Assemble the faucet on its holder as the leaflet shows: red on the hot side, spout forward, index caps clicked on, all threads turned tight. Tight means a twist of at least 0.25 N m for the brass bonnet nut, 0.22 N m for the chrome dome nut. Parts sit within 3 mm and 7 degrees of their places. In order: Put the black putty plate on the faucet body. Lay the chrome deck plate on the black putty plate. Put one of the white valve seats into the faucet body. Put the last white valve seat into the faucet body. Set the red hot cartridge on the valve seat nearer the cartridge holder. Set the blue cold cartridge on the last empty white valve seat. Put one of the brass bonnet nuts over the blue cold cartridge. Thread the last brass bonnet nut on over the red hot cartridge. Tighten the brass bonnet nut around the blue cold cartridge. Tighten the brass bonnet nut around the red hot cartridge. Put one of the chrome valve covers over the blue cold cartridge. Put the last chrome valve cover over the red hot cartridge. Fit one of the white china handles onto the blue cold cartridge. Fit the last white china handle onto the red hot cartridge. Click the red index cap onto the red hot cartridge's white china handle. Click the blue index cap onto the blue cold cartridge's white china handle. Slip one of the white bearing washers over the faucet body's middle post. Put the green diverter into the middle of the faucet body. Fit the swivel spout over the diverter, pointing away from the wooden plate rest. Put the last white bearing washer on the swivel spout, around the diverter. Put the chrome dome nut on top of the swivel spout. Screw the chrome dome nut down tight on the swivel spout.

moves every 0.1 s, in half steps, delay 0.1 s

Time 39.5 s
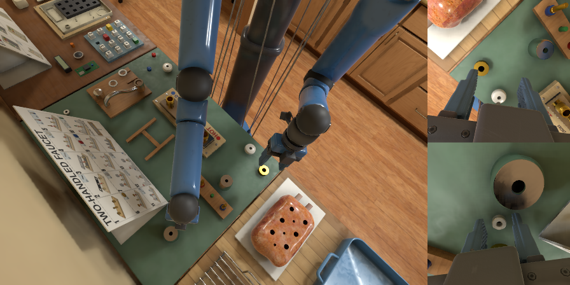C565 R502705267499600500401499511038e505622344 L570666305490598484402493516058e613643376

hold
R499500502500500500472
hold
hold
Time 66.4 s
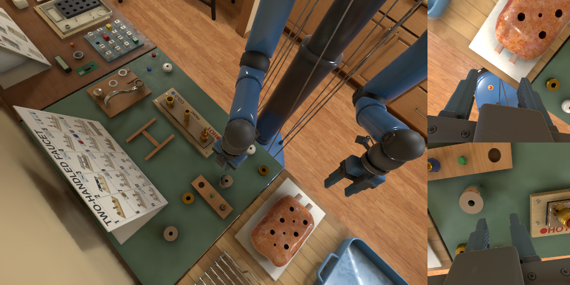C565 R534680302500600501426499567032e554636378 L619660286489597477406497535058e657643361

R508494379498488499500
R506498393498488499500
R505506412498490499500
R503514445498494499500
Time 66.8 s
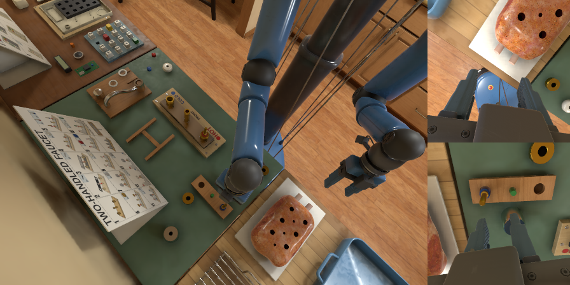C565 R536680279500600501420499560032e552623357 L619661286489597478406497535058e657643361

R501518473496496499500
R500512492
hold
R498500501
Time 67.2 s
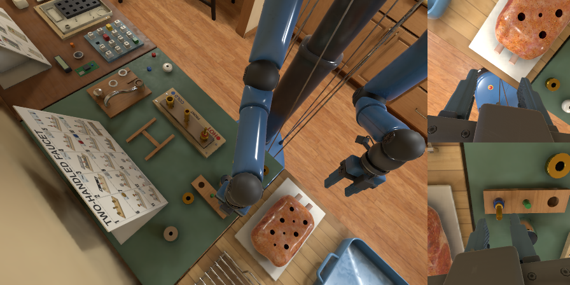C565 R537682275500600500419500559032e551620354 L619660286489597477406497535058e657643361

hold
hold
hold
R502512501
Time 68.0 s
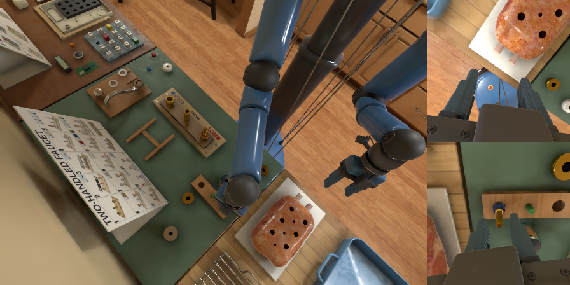C565 R537691275500600500419500559032e551620353 L619660286489597477406497535058e657643361

R500524500
R500510500
hold
hold
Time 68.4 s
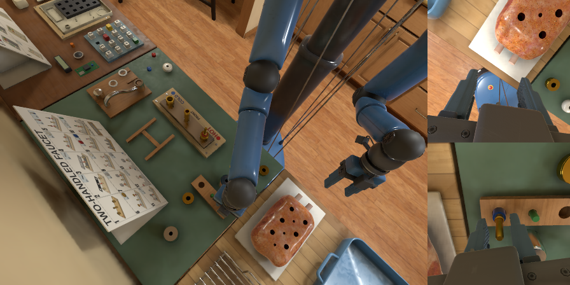C565 R537694275500600500419500559032e551619353 L619660286489597478406497535058e657643361

R500500500500500500468
R500500500
hold
hold
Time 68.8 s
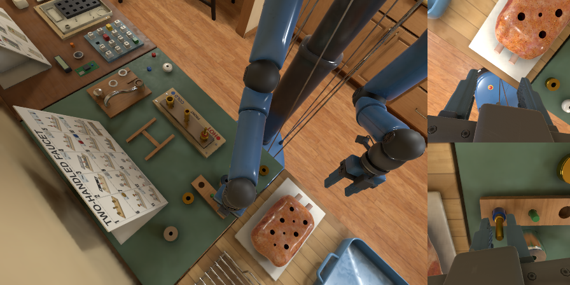C565 R537694275500600500419500559009e551619352 L619660286489597478406497535058e657643361

hold
hold
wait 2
R500484500
R499470504
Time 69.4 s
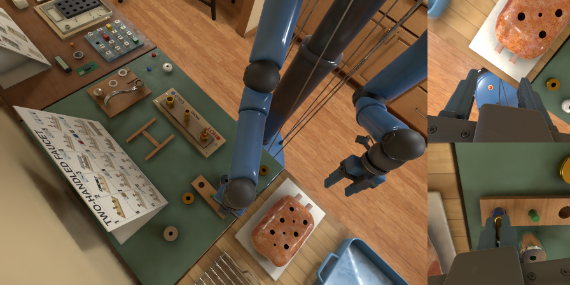C565 R537694275500600500419500559009e551620353 L619660286489597478406497535058e657643361

R493462517
R485460537
R470460568502500501500
R456466594
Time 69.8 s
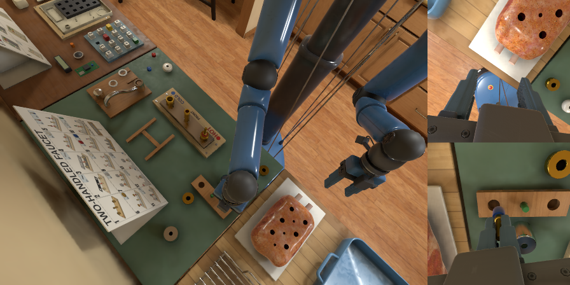C565 R534685281500600499419501559009e551627362 L619661286489597478406497535058e657643361

R448472608502500499500
R445476613
R440482614504500499500
R437486611506500502500
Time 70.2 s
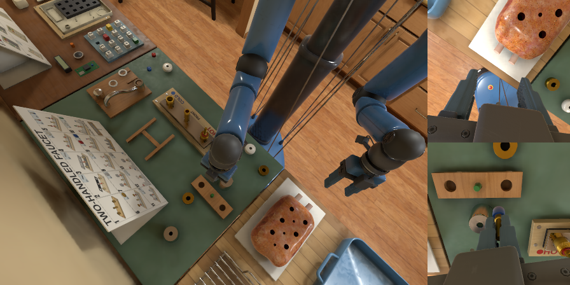C565 R523679304501600500419501559009e549636380 L619660286489597478406497535058e657643361

R436488608
R433490610503500505500
R431494609500500506500
R431494611500500508500
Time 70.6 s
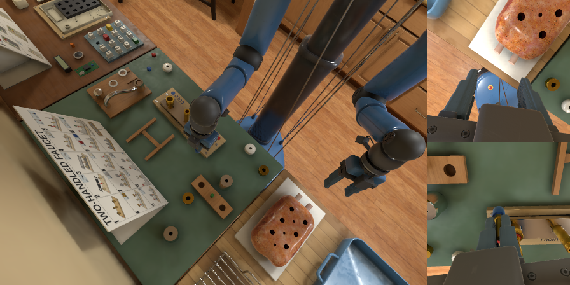C565 R508677328499600501419498559009e550641394 L619660286489597478406497535058e657643361

R433494612500500508500
R436494613498500506500
R442494614496500505500
R447492614
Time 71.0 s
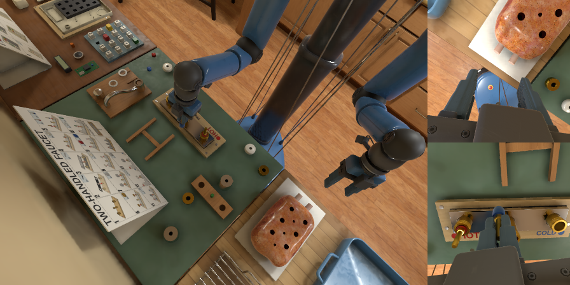C565 R494675352494600499419496559009e554643406 L619660286489597478406497535058e657643361

R455494608500500500500
R462498595499500498500
R474504569501500496500
R485510539503500497500
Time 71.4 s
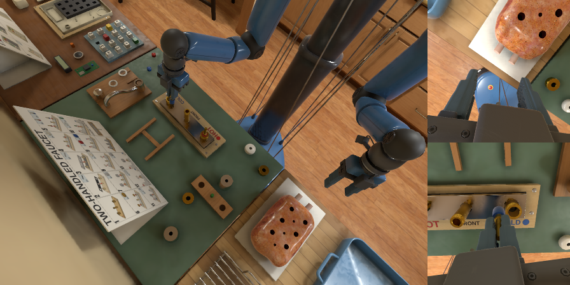C565 R485674374495600497419498559009e555643410 L619660286489597478406497535058e657643361

R493508517
hold
hold
hold
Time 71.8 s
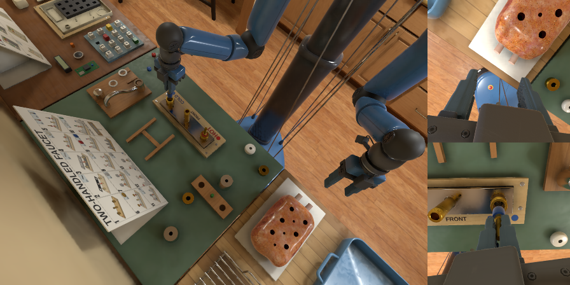C565 R484676378496600498419498559009e555643410 L619660286489597478406497535058e657643361

R496512499501500496500
R494524498502500492500
R496534499502500492500
R500538500
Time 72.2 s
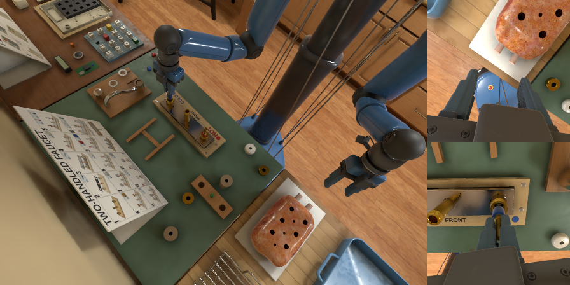C565 R483679377500600499419500559009e553643409 L619660286489597477406497535058e657643361

R500532500
R502522501
R502510501
hold
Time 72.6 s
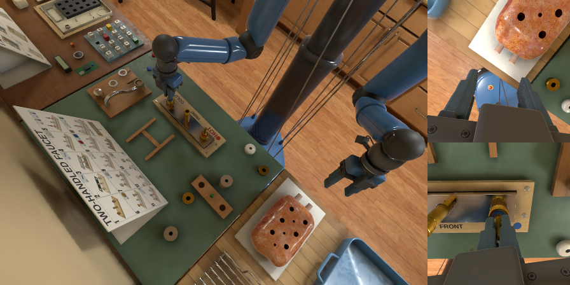C565 R483686377501600500419501559009e554643410 L619660286489597478406497535058e657643361

hold
hold
R500500500500500500523
hold
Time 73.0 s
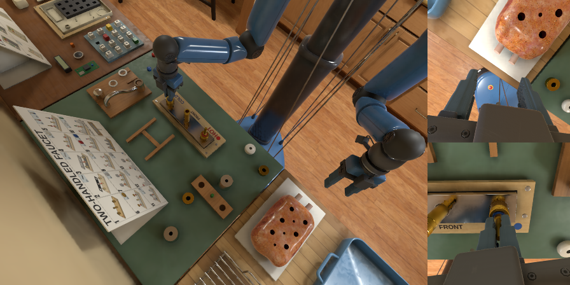C565 R483686377501600500419501559009e554643410 L619660286489597478406497535058e657643361

hold
hold
hold
hold
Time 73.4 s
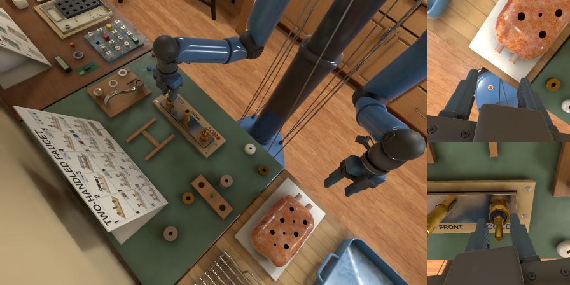C565 R483686377501600500419501559032e554643410 L619660286489597478406497535058e657643361

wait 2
R500484500
R500470500499500502526
R510458495500494506500
R523452486502488513500
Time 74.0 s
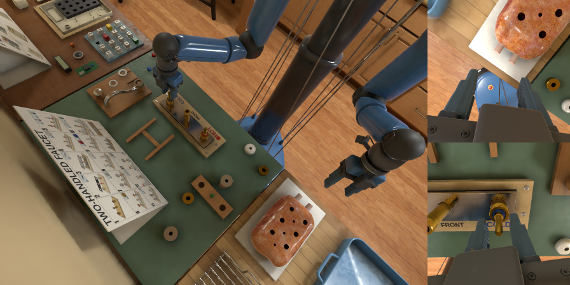C565 R483681377499600500419500558032e555643410 L619660286489597478406497535058e657643361

R546456471504482516500
R566466459504476516500
R586484448503472511500
R596500440503472505500
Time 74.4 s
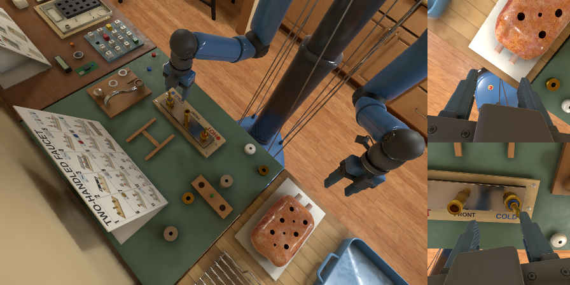C565 R495673370488599501411488545058e564643414 L619660286489597478406497535058e657643361

R599514437502476499500
R598522434502478494500
R600528433501478490500
R600530433501478490500
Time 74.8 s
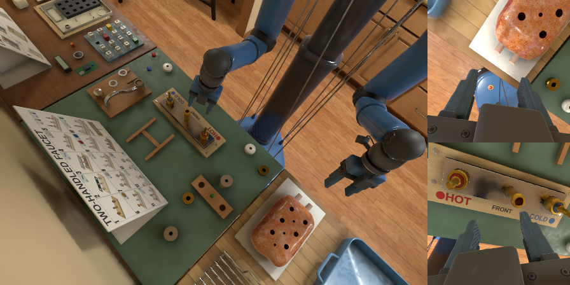C565 R517676356488599501405488527058e566643418 L619660286489597477406497535058e657643361

R598528434501478490500
R600526433500478492500
R600524433500476494500
R599522431500476494500
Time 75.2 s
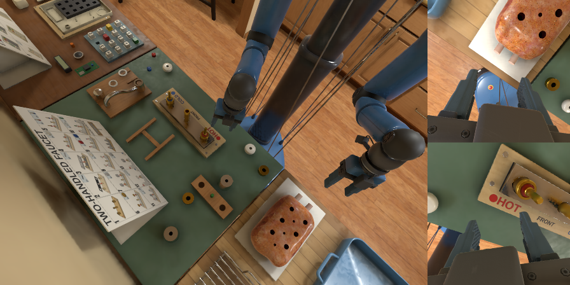C565 R539682342493600501401493511058e563643415 L619660286489597477406497535058e657643361

R599522431500476494500
R599520431500476494500
R601520431500476494500
R599520431500476494500
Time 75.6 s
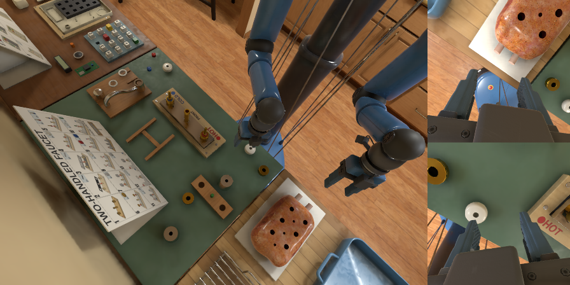C565 R560686327496600501400496492058e563643403 L619660286489597477406497535058e657643361

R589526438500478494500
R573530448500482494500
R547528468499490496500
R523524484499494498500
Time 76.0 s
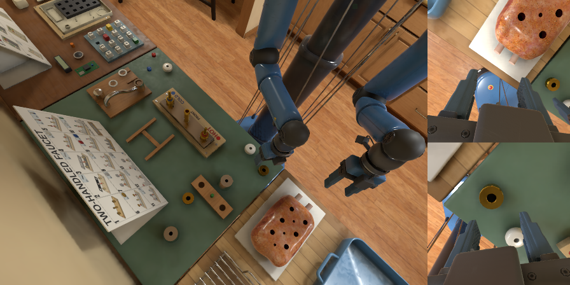C565 R578692315499600501403499477058e566641393 L619660286489597478406497535058e657643361

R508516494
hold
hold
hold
